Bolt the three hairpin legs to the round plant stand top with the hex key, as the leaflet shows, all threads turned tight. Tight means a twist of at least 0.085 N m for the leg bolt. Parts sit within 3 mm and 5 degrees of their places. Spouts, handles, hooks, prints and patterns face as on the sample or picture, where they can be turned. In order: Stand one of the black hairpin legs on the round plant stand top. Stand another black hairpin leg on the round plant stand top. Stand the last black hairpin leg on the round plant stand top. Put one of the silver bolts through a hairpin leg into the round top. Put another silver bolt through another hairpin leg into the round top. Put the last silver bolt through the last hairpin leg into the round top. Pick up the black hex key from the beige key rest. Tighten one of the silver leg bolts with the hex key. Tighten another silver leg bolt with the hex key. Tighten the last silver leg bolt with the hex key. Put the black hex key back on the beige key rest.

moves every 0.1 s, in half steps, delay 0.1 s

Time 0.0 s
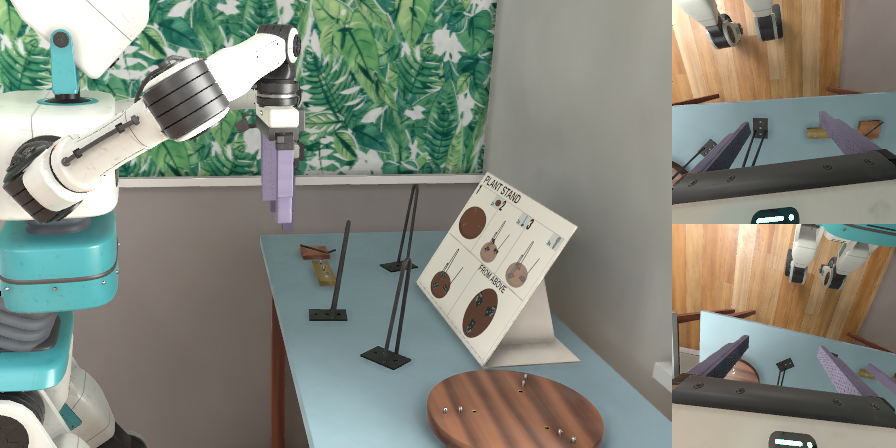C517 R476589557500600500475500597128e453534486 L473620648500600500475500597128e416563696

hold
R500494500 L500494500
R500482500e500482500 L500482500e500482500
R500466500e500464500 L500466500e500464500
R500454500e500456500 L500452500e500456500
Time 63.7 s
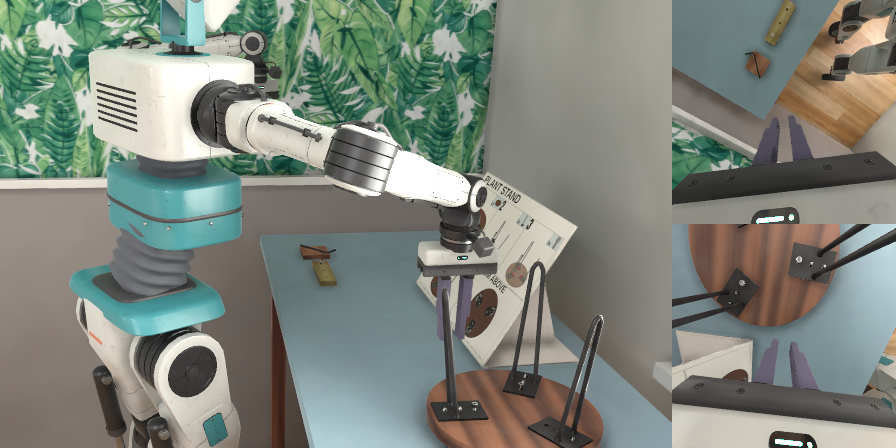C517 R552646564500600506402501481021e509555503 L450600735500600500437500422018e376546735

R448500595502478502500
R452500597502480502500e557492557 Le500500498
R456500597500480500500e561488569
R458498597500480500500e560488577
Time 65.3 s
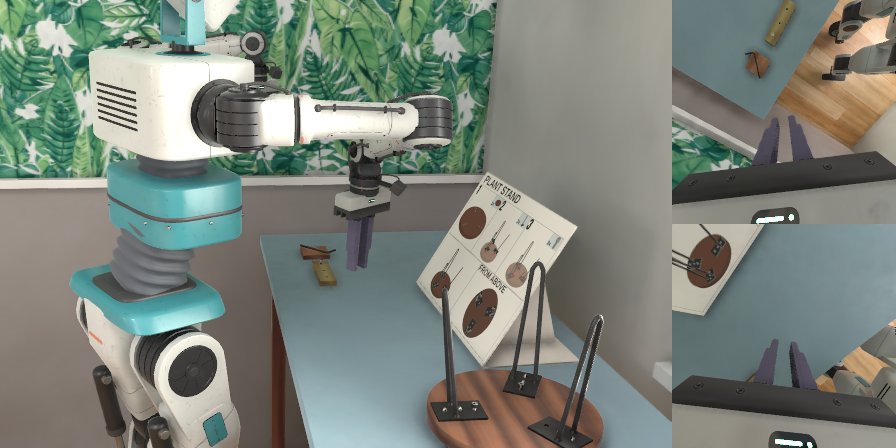C517 R513647650495600505430500428021e539554580 L450600735500600500437500422018e376546735

R462504599502480500500
R464504599502480500500
R464506599502480500500
R464508601502478498500
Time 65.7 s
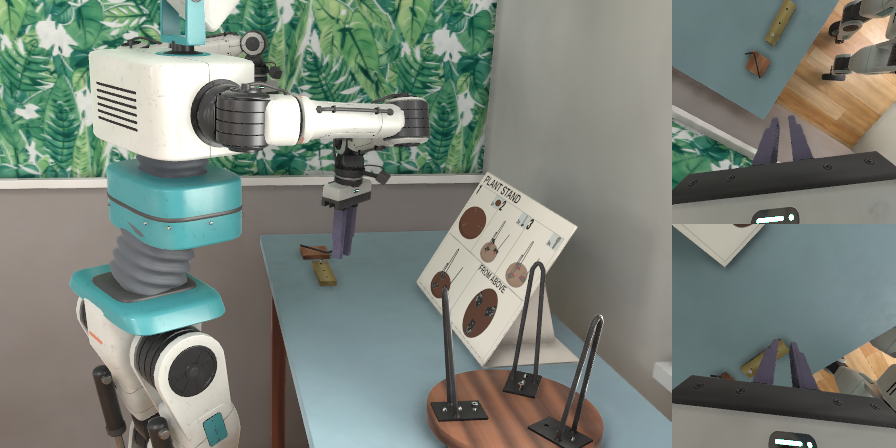C517 R505647672494600503442499418021e531558602 L450600735500600500437500422018e376546735

R464512599502476498500
R468522593502474500500
R472532581502472500500
R483532552502476498500
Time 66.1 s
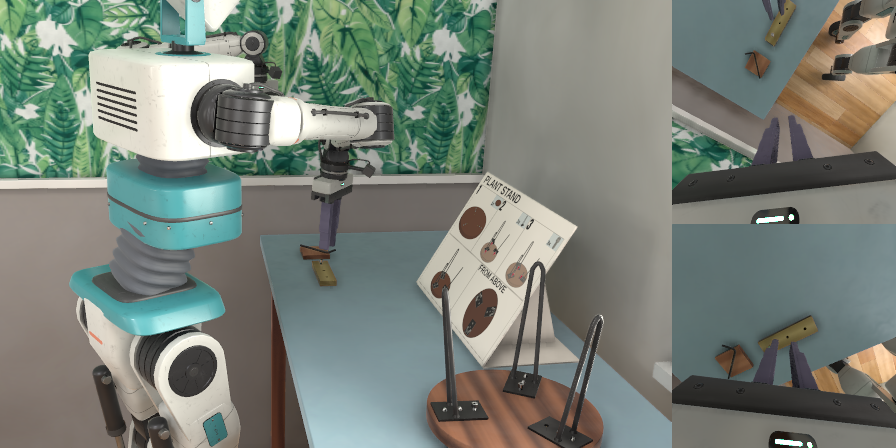C517 R497650693493600502458499409021e515563621 L450600735500600500437500422018e376546735

R494528524502482498500
R502522508
R502516502
hold
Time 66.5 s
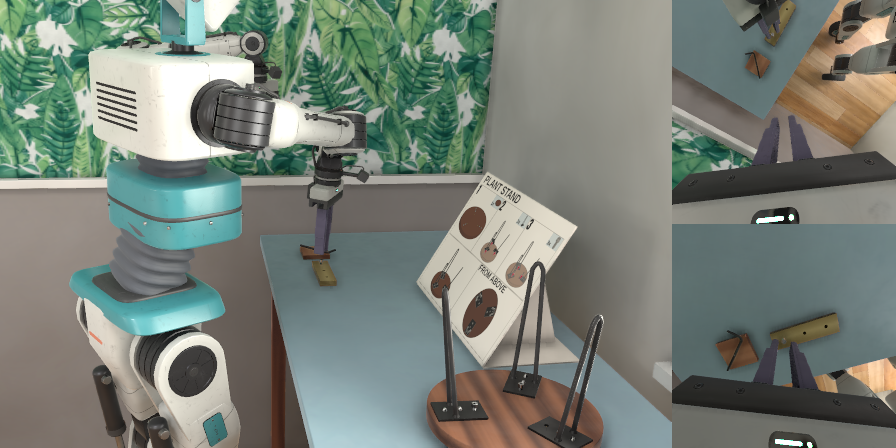C517 R494656701493600501471499404021e505568628 L450600735500600500437500422018e376546735

R502502500502500500500
hold
hold
hold
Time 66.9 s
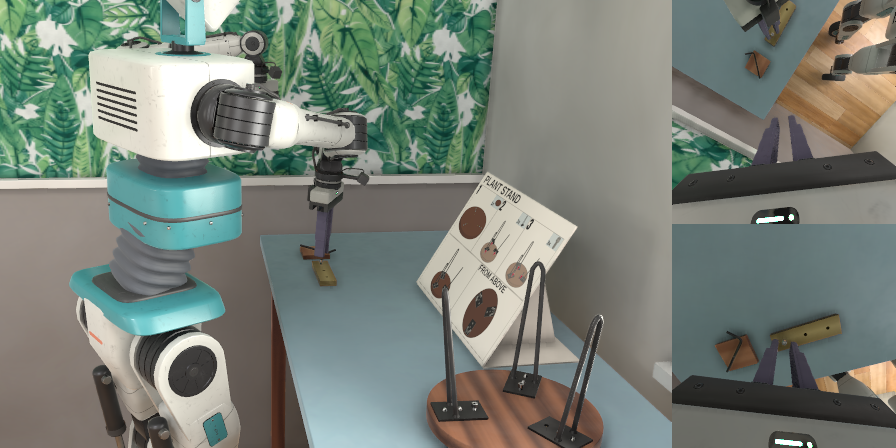C517 R494657701493600502471500404021e505569627 L450600735500600500437500422018e376546735

R500512500
R500526500
R500526498
R500518500
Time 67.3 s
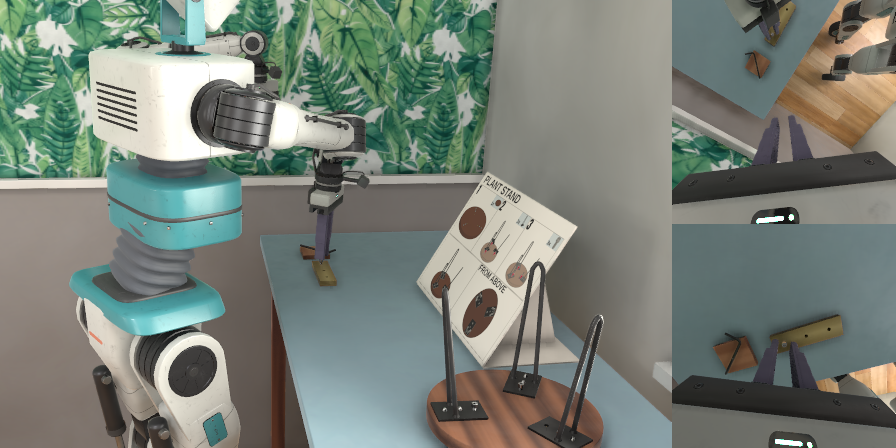C517 R494660701493600502471500404021e504570628 L450600735500600500437500422018e376546735

R500510500
hold
hold
R500500500500500500479
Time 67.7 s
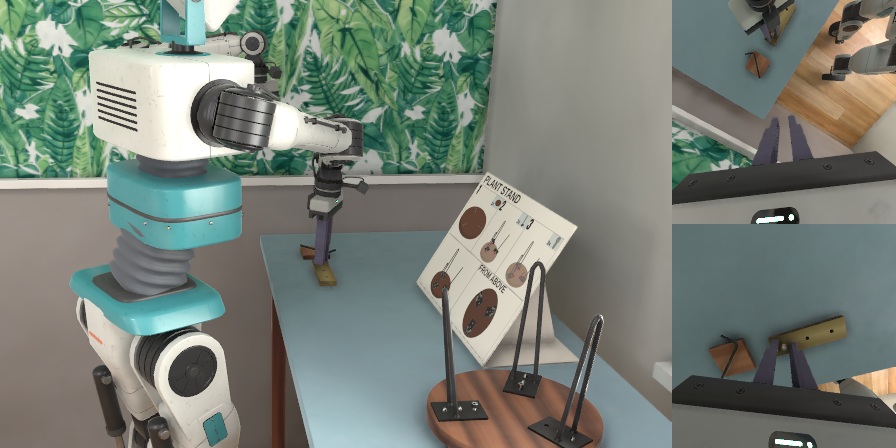C517 R494663701493600502471500404021e504572628 L450600735500600500437500422018e376546735

hold
hold
hold
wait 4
R500482500500498500500
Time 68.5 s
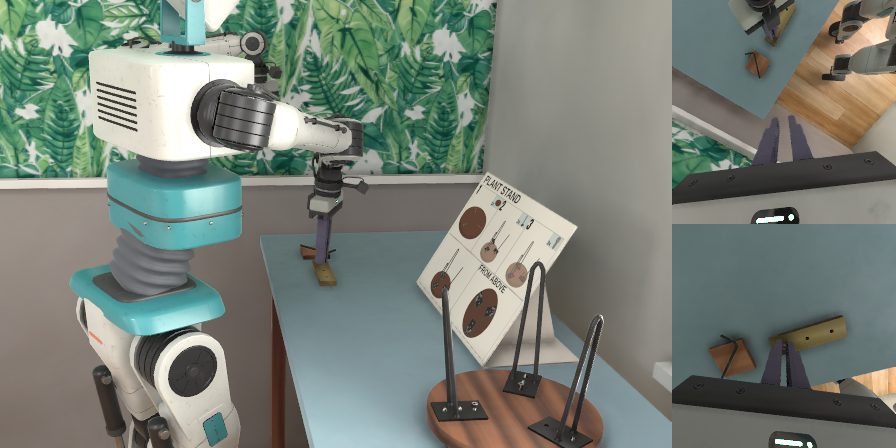C517 R494663701493600502471500404008e504572628 L450600735500600500437500422018e376546735

R502462496500492500500
R508454486500480500500
R511458472500470500500
R519462452498464500500
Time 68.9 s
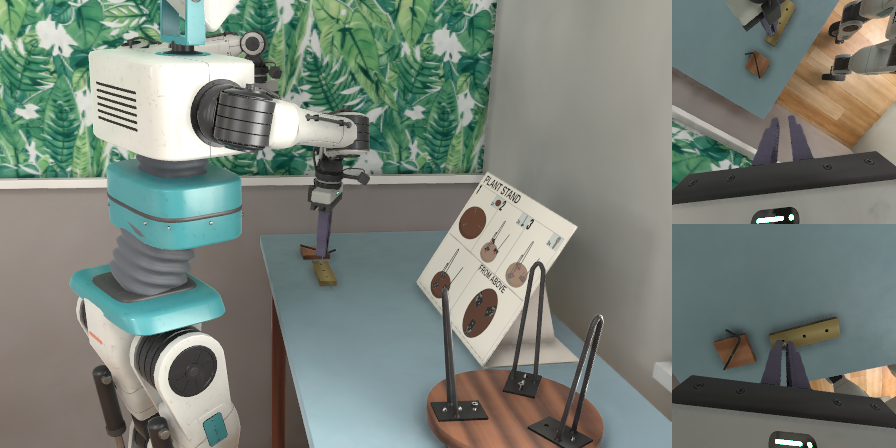C517 R495656699493600502478501402008e508568626 L450600735500600500437500422018e376546735

R527466433498462500500
R532470417500462502500
R538476407498464502500
R540480403498466500500e560470419
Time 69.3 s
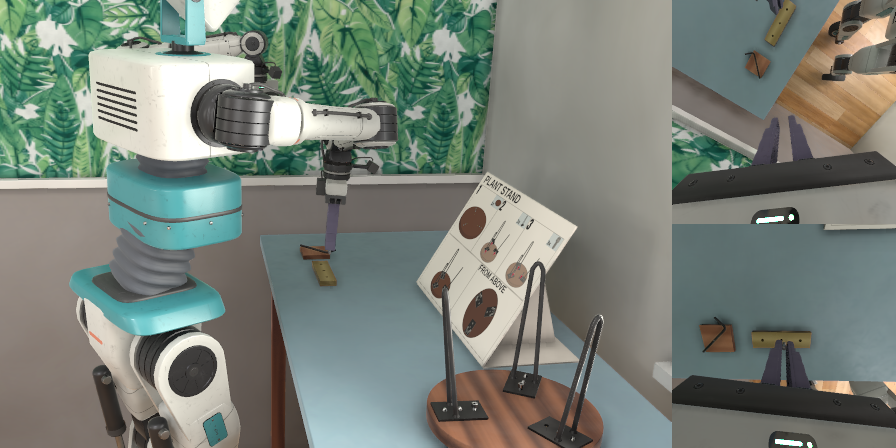C517 R500649686493600501506501400008e521561615 L450600735500600500437500422018e375546735

R540486399498466500500
R542490399498468502500
R542492399498470502500
R542494399498470500500
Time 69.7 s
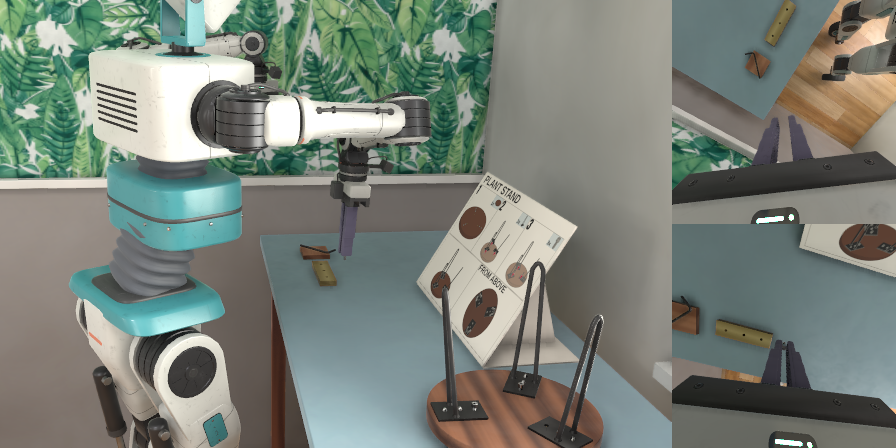C517 R509645664493600499532501405008e534556596 L450600735500600500437500422018e376546735

R542496399498470500500
R542498399498470500500
R542498401498472500500e512488408
R542498401498472500500e502488408
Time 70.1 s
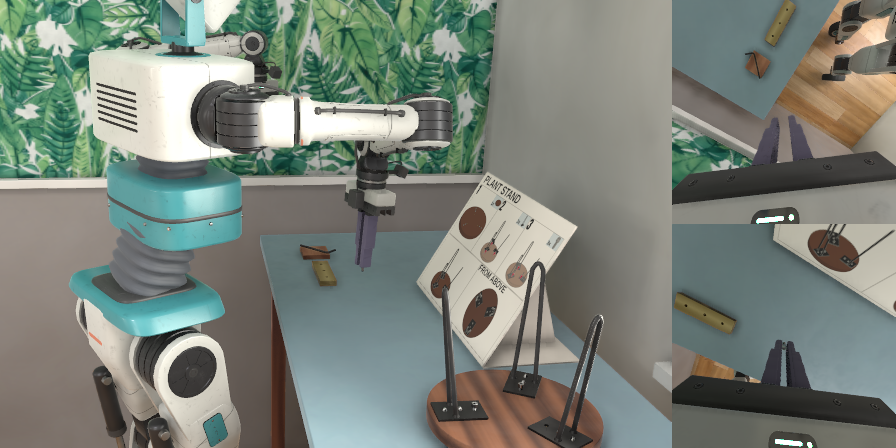C517 R519644642494600497553501415008e540554574 L450600735500600500437500422018e376546735

R542500401498472500500e498492404
R542500399498472500500e488492402
R542500401498472500500
R544500403498474500500
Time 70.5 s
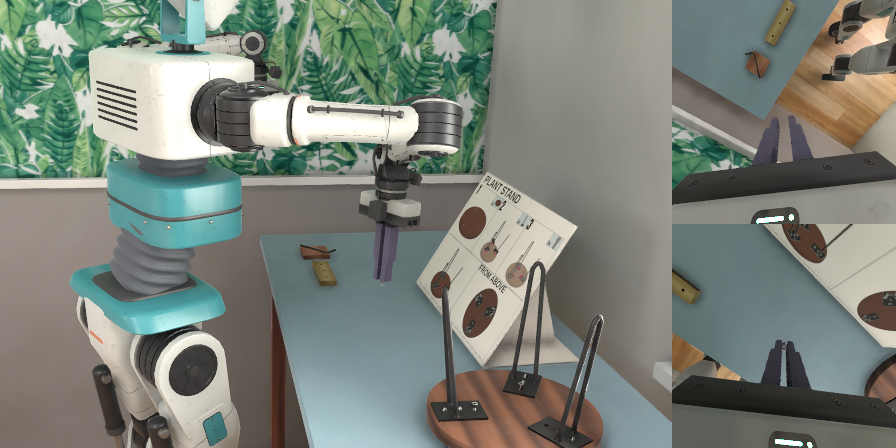C517 R528643620495600496569501428008e539552552 L450600735500600500437500422018e375545735

R544500401498474500500
R544502401500472500500
R544502403500472500500
R546502403498472498500
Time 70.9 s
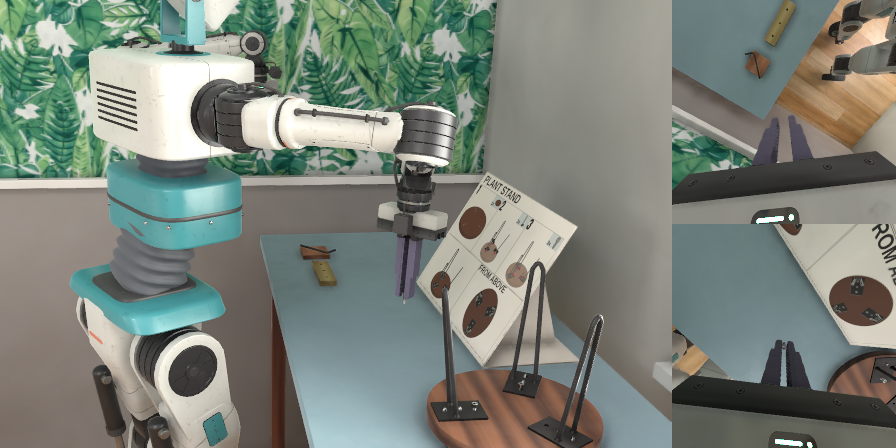C517 R538644598496600495583501444008e533552531 L450600735500600500437500422018e375546735

R548502403498472498500
R548502403498474500500
R548502403500474500500
R548502405500472500500
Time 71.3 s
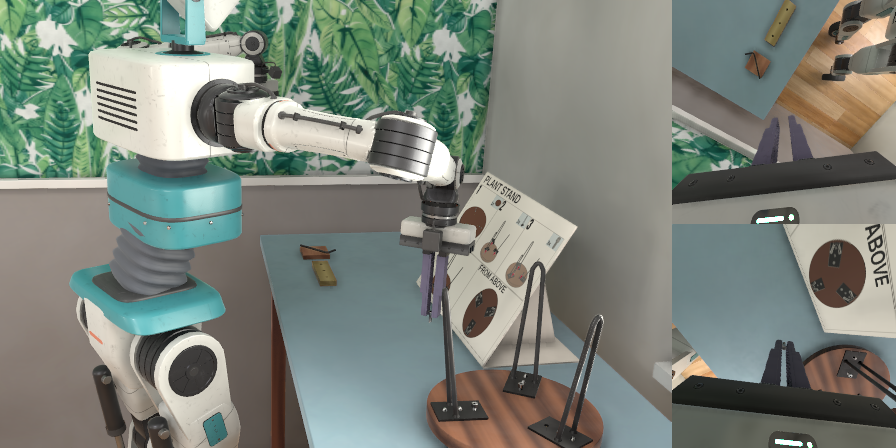C517 R548644577497600494592500462008e522553515 L450600735500600500437500422018e375546735

R550502405498472500500
R552504405498472500500
R552504407500472498500
R554504407500472498500
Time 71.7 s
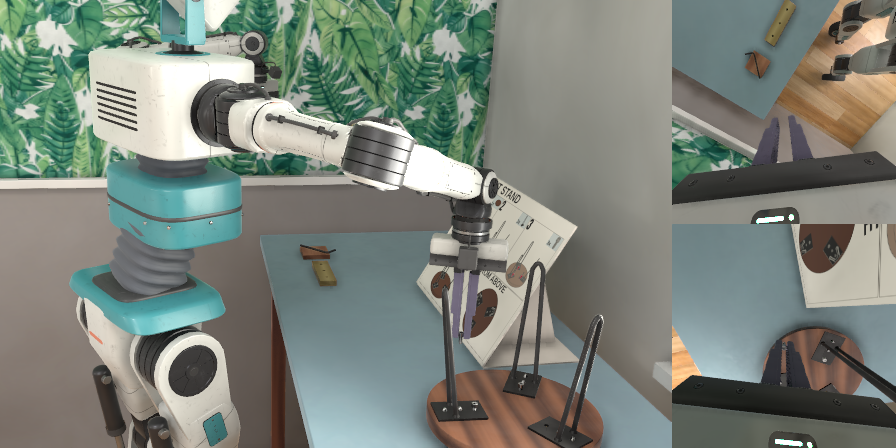C517 R559645556498600493598501482008e514554506 L450600735500600500437500422018e375546735

R554506407498470498500e484506488
R554506409498470500500e490506494
R556508409500470500500e498502502
R556512411500466498500e508498508
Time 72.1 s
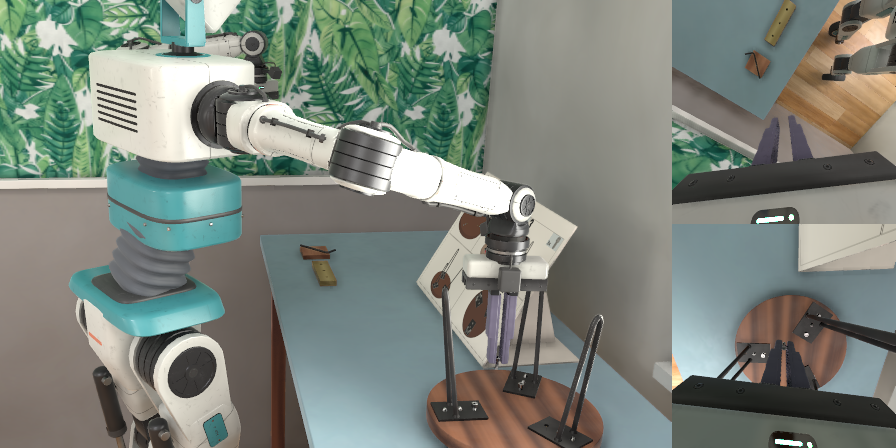C517 R570646538500600493600500501008e510555503 L450600735500600500437500422018e376546735

R554516415498464498500e516498514
R547524429498464498500
R537530447498464498500
R521528470498472500500
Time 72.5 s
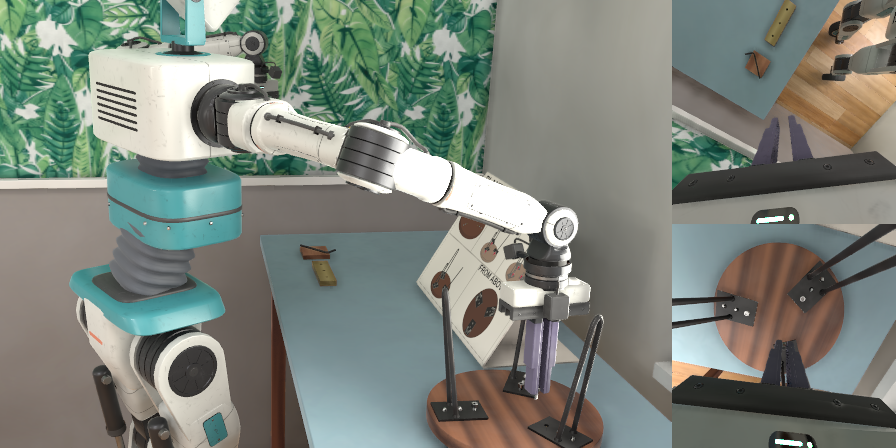C517 R583650517502600494596500529008e513555506 L450600735500600500437500422018e376546735

R508522486500480500500
R502516496
R500512500
hold
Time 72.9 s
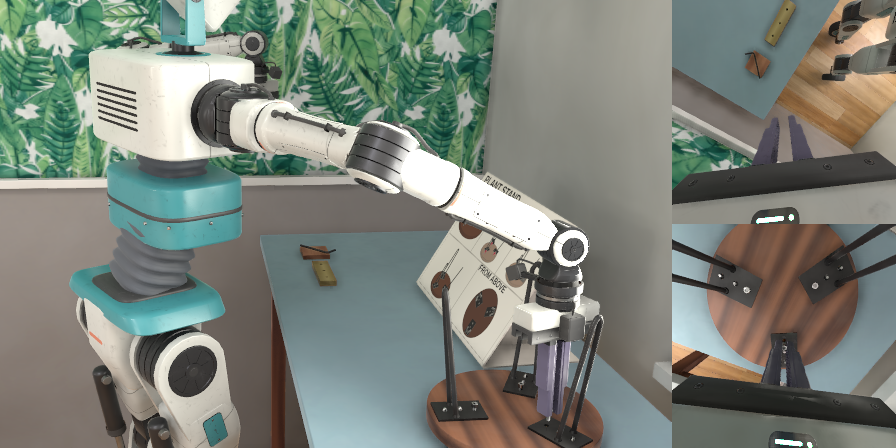C517 R586655513503600494590500543008e516555509 L450600735500600500437500422018e376546735

R500502502
hold
hold
hold
R498504500
